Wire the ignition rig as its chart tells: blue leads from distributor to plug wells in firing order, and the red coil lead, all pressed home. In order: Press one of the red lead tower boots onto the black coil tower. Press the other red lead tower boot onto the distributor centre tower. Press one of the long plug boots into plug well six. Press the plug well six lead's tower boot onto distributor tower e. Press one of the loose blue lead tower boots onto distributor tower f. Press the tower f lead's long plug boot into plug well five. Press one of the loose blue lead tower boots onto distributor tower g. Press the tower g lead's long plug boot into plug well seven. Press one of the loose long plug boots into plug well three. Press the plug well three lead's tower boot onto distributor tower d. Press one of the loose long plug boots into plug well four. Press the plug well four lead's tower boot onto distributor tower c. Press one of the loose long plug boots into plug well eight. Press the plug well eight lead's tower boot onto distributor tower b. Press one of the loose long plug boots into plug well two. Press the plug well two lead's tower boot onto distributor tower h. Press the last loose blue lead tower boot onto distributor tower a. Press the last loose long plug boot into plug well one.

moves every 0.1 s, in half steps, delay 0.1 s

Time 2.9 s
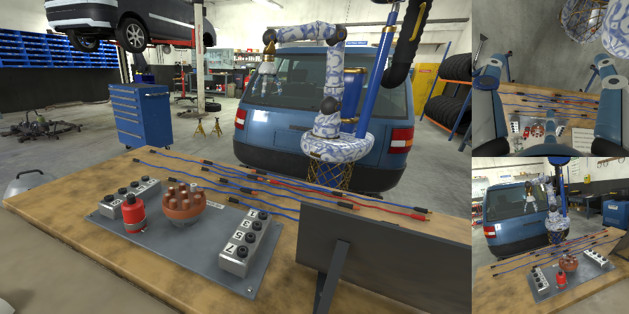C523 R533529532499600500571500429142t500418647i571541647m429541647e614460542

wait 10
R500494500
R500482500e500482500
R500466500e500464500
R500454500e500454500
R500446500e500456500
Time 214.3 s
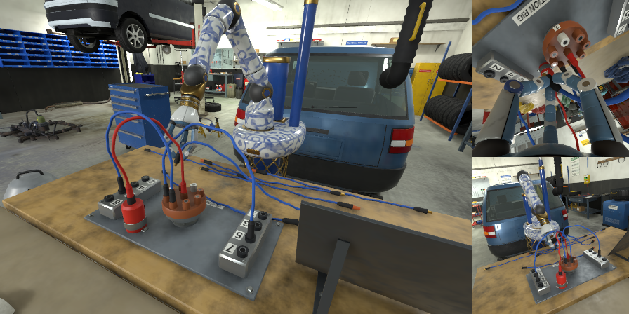C523 R453560391487584447506447415009t500490644i514504645m489506645e482454483

R492508464482512474500i477499488m519493488
R495524469489506484500
R498532475494502491500
R501534482
R500528488
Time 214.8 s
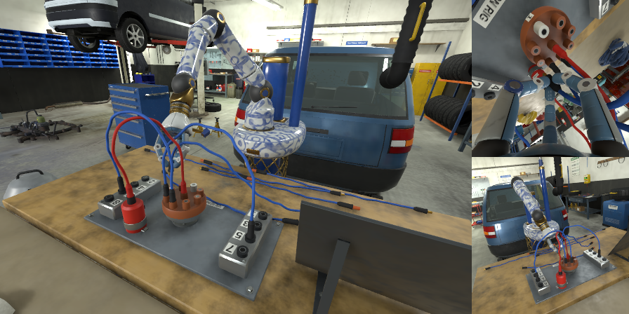C523 R451565383495579440494439421009t500490644i514504645m489505645e471463482

R501520492t501501500
R501512496t501501500
hold
Rt501501499
Rt501501499
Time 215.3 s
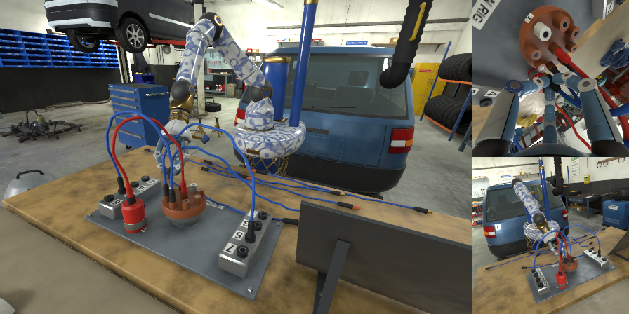C523 R451568382495579439494439421009t500490644i514505645m488505645e470464480

Rt501501499
Rt501501500
Rt501501500
Rt501501500
Rt501501499
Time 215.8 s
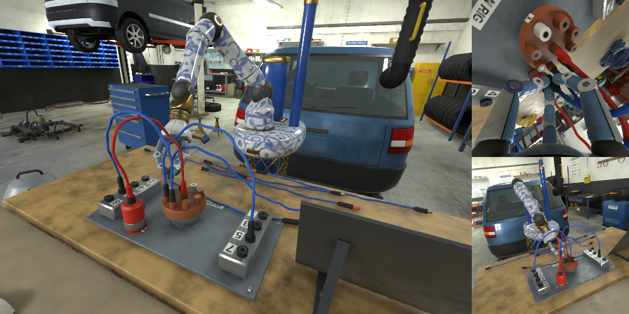C523 R451568382495579439494439421009t500490644i514505645m488505644e470464480

Rt501501499i478498488
Rt501501500m520495489
Rt501501500
Rt501501500
Rt501501499
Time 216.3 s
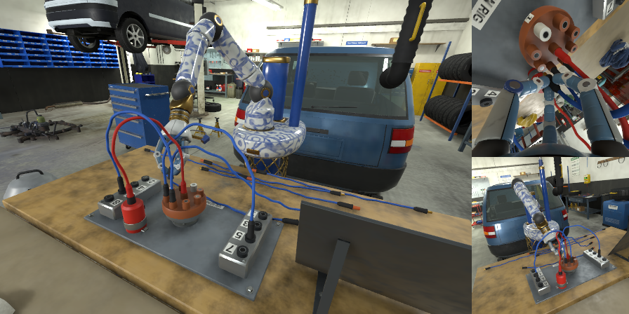C523 R451568382495579439494439421009t500490644i514505645m488505645e470464480

Rt501501499
Rt501501500m520496489
Rt501501500
Rt501501500
R500500500501500496500t501501499
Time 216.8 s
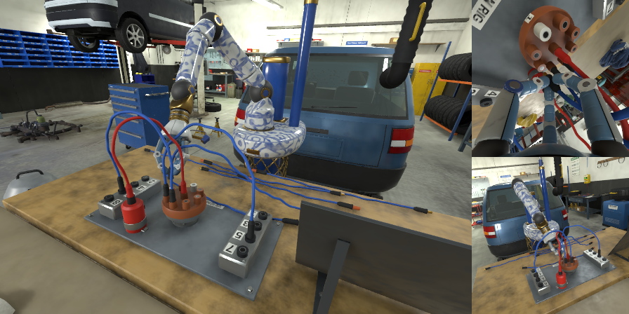C523 R451568382495579439494439421009t500490644i514505645m488505645e470464480

R500504498504500491500t501501499
R496508497509500485500t501501500e475522504
R497508495509500483500t501501500e471528501
R497508495509500485500t501501500e476526500
R498504498506500491500t501501499e486516499
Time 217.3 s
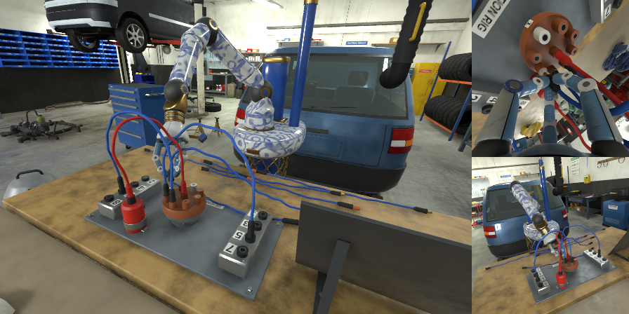C523 R451570382504583444487445417009t500490644i514505645m488505645e464470480

Rt501501499
Rt501501500
Rt501501500
Rt501501500
Rt501501499
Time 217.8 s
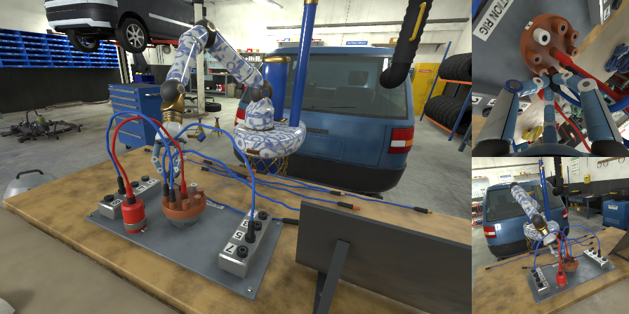C523 R451570382506584445486446417009t500490644i514505645m488505645e464470480

Rt501501499
Rt501501500
Rt501501500
Rt501501500i478497488
Rt501501499
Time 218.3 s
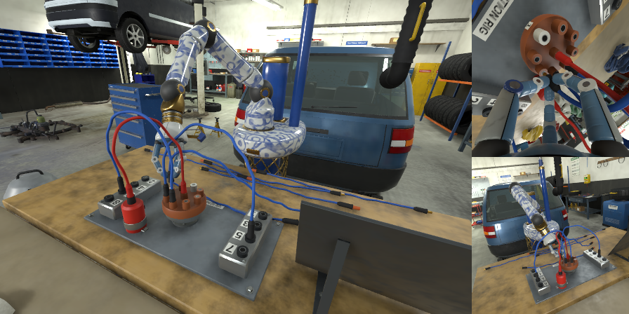C523 R451570382505584445486446417009t500490644i514505645m488505645e464470480

Rt501501499
Rt501501500
Rt501501500
Rt501501500
Rt501501499m520497489
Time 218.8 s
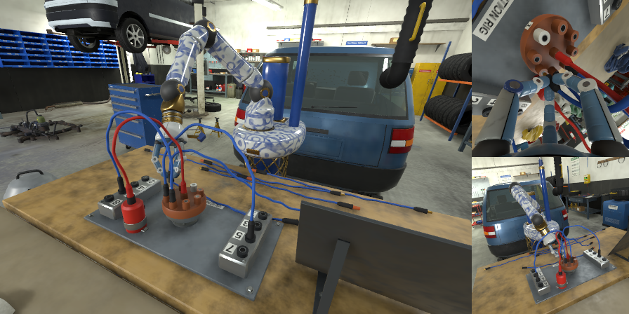C523 R451570382505584445486446417009t500490644i514505645m488505645e464470480

Rt501501499
Rt501501500
R500502500t501501500
R500506498t501501500
R498508498t501501499
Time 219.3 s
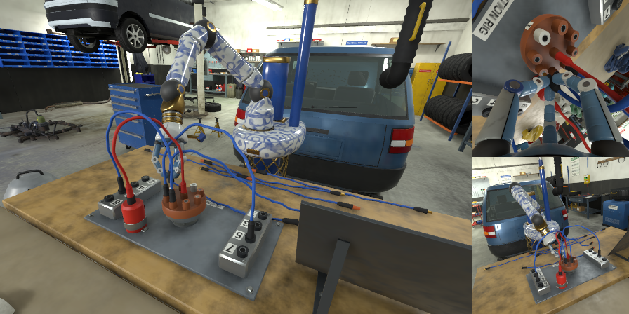C523 R451571381506584445486446417009t500490644i514505645m488505645e464471480

R497508495t501501499
R495506495t501501500
R497506495t501501500
R498508498t501501500
R500510500502500500500t501501499
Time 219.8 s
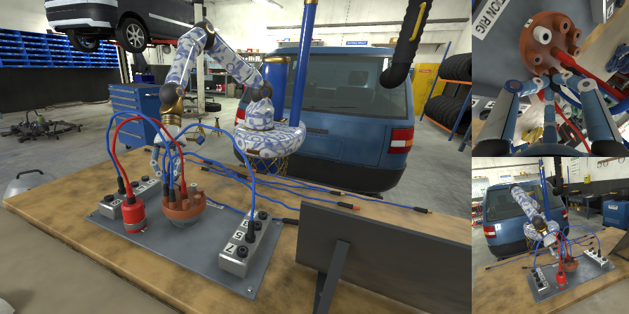C523 R450573381506584445486446417009t500490644i514505645m488505645e463472479

R500512500t501501499
R500514500t501500500
R500516500t501500500
R500514498t501500500
R500500498t501500500
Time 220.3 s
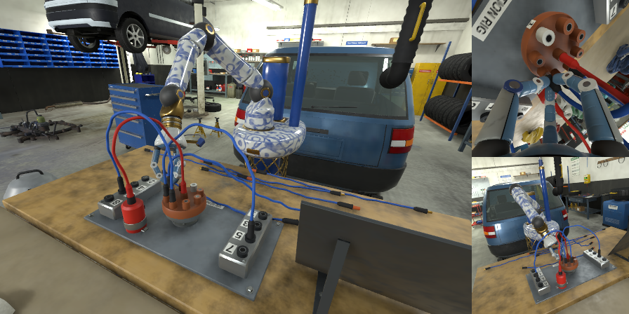C523 R450575381505584446486447417009t500490644i514505645m489506644e462473478

Rt501500500
Rt501501500
Rt501501500
Rt501501500
Rt501501500
Ri487496494m512497494
Rt500500499i497500499m502499499
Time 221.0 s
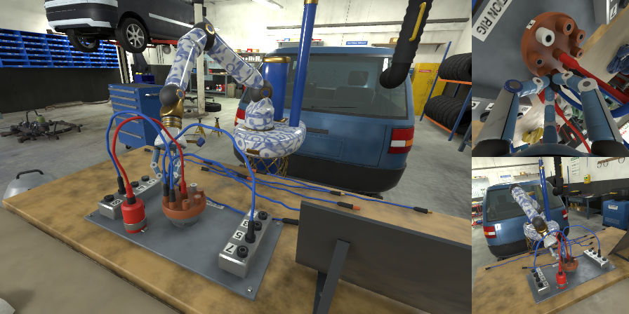C523 R450574381505584446486447416009t500490644i514504645m488505644e463473478

Rt500499500i500501500m499500500
R500496498t500499500i500501500m499501500
R499492496m500501500
R499490494
R499490494
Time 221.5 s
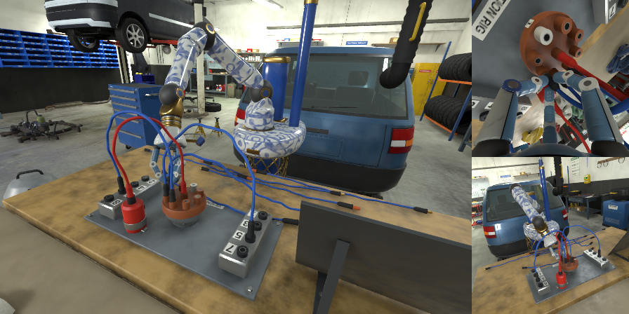C523 R450573380506584446486447416014t500487645i516504645m487506645e463472478

hold
Ri498502499
R500496498t500504498m501501499
hold
Rt500501500i497503500m501502501
Rt500510495i484495493m513494494
Rt500520489i474488483m524487484
Rt500524485i470485478m528484478
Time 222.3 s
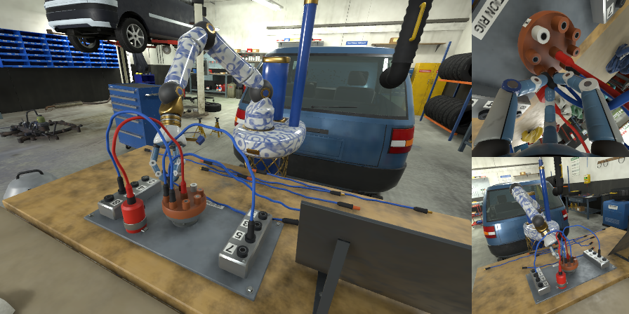C523 R450572380506584446486447416011t500487645i514505645m488505644e463472478

hold
Rm527486479
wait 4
R498506500492500499500
R500512502486500499500
R499518504486500499500
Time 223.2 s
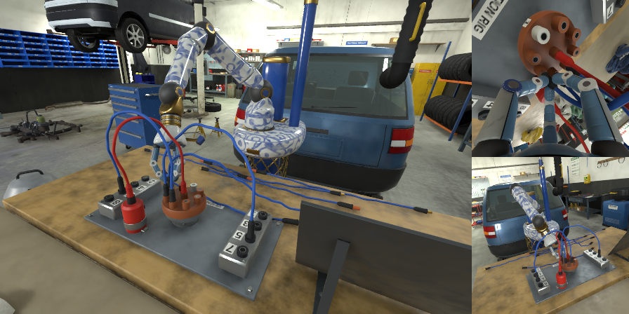C523 R450573380506582444486445418009t500489644i514504644m489505644e461473480

R500524502488500500500t500519488m527485478
R498528500
R499528496
R499522496
R499522496
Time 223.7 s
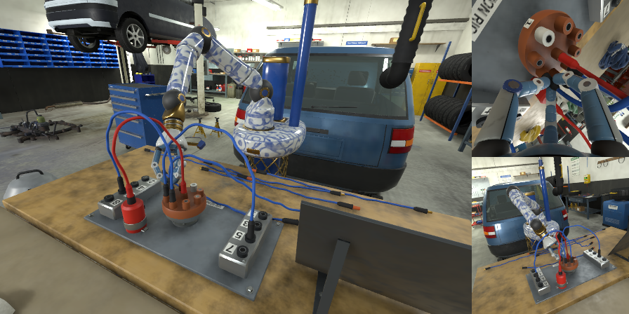C523 R450575381505578438486439422009t500491642i514505644m490508644e459476482

hold
hold
R499518496t500513493i477489485m520486486
R499514496t500504498i491496496m508495496
R499510496t500499500i500500501m500499500
R501506496t500498500i500501500m499500500
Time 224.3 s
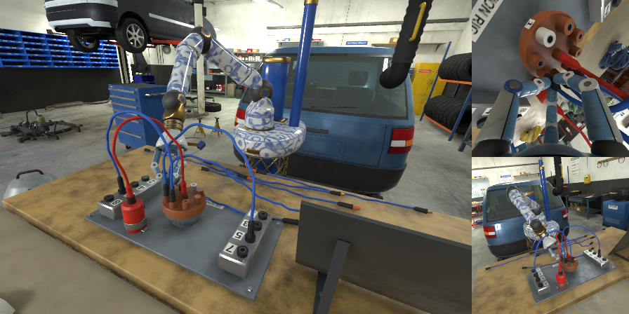C523 R450575381506578438486439422011t500492642i516505645m489510644e459476482

R500500498t500497500i500501499m499500500
R500496500t500497501i501502500m499501500
R500496500i501502500
R500496500t500498501
R499496504t500499500
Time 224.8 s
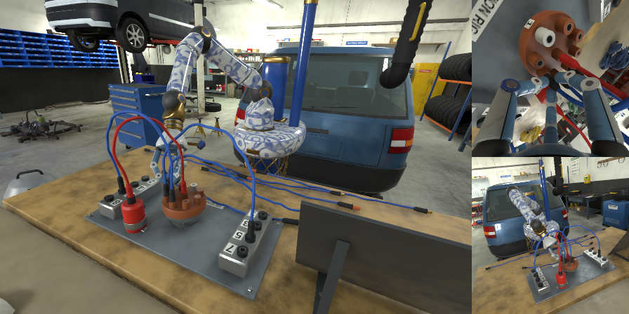C523 R450575381506578438486439422016t500488643i517507645m487510644e459475483

R500494512
R500490524
R502482533500500498500
R513476541503504494500t500496502i500501500m498500501
R529468544506506491500t500494503i501502501m496500502
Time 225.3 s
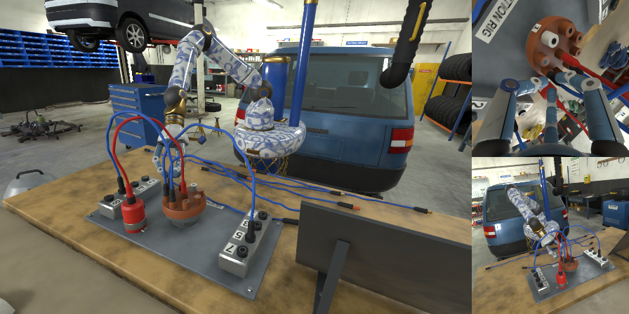C523 R451571388506579439484440422017t500487643i517508645m487510644e460471489

R552464540511510484500t500493503i501503501m495500502
R572462529517516475500t500495502m496501501
R597466515524522468500
R615468506529526463500t500498501
R624468502531530463500
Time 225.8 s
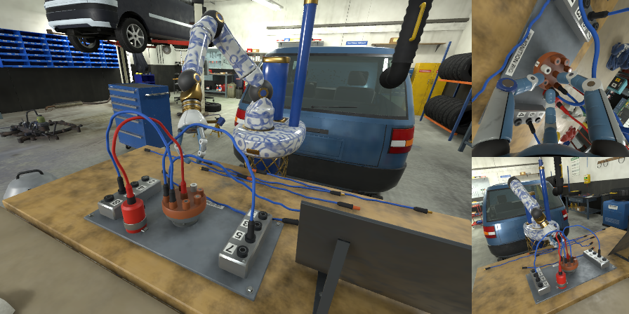C523 R473562394516585450458460418026t500479646i518510646m482511646e474458489

R626470498533530461500
R627478494535530464500t500499500
R625488492537532464500
R622502489539532466500
R619518485538532468500
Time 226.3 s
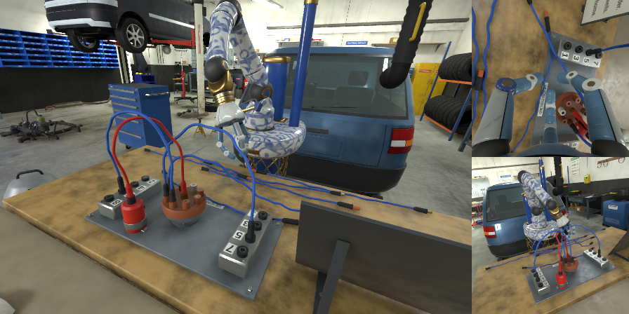C523 R506558393533590471429503430027t500478646i518510646m481511646e488453477

R615536480540532471500
R614548478539532473500
R612556475541532475500e508554408
R610560475543530477500e515562407
R604562476542528481500e522568411
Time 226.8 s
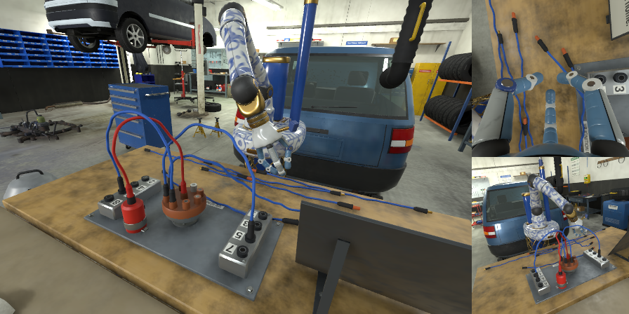C523 R537571388550586492419544462027t500478646i518510646m481511646e492465453

R598562477538526482500
R579562480531522487500
R559562486524518490500
R538554491515512495500
R521544494507506497500
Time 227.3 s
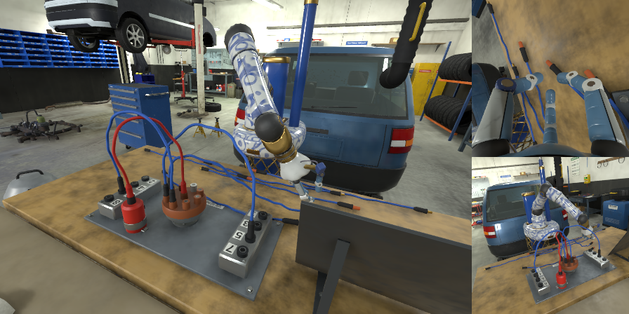C523 R556587383560580506420560491027t500478646i518510646m481511646e498482436

R507530497502504498500
R502520500
R500510500
hold
hold
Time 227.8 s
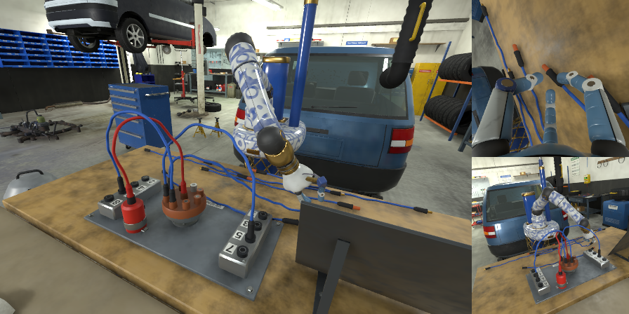C523 R557592383560580506421561493027t500478646i518510646m481511646e498486434

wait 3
R500502502
R502504502500500498500
R502506502501500496500
R504508503499500496500
R503510505499500496500
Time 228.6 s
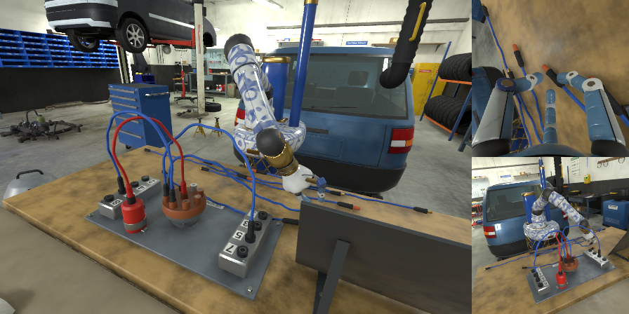C523 R558594383562578506422562493027t500478646i518510646m481511646e497487433

R503510505501500496500
R501510504501500496500
R502510502501500496500
R503510505501500496500
R505510505501500496500
